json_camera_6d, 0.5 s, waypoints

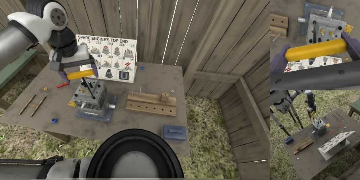R -209 -53 467, 0 58 81, -96 22 -16, 99. Base. Head 0 54. Camera 694, 0 -59 -81
{"arm": {"position": [-0.209, -0.053, 0.467], "rotation": [0.271, 0.781, -0.563, -0.963, 0.222, -0.155], "gripper": 0.099}, "base": [0.000, 0.000, 0.000], "head": [0.000, 0.944]}

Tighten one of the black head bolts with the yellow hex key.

{"arm": {"position": [-0.209, -0.052, 0.468], "rotation": [-0.819, 0.467, -0.333, -0.574, -0.663, 0.481], "gripper": 0.089}, "base": [0.000, 0.000, 0.000], "head": [0.000, 0.944]}
